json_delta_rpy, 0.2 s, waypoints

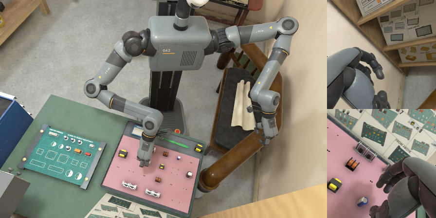R 543 -182 85, 0 0 -100, 92 -39 0, 36, tips 17 21 123, 26 73 125, 6 73 125, -13 40 66. L 512 379 183, 1 0 -100, -97 -26 -1, 11, tips 17 -28 107, 26 -65 109, 6 -44 75, -13 -40 66. Base. Camera 863 -225 1164, -48 13 -87, 11 99 8

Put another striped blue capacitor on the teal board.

{"right": {"position": {"x": 0.0, "y": 2.4, "z": -12.1}, "rotation": {"roll": 0.3, "pitch": -0.1, "yaw": 0.1}, "grip": 0.38, "thumb": {"thumb_x": 0.0, "thumb_y": -0.8, "thumb_z": 0.0}, "index": {"index_x": -0.2, "index_y": 0.1, "index_z": 0.0}, "middle": {"middle_x": 0.0, "middle_y": 0.7, "middle_z": 0.0}, "ring": {"ring_x": -0.1, "ring_y": 0.0, "ring_z": 0.1}}, "left": {"position": {"x": -0.4, "y": -0.6, "z": 0.3}, "thumb": {"thumb_x": 0.4, "thumb_y": 0.0, "thumb_z": 0.3}, "index": {"index_x": 0.2, "index_y": 0.0, "index_z": 0.0}, "middle": {"middle_x": 0.0, "middle_y": 0.2, "middle_z": -0.4}, "ring": {"ring_x": -0.3, "ring_y": 0.1, "ring_z": -0.3}}, "base": {"forward": 0.0, "left": -0.1, "turn_left": 0.0}}
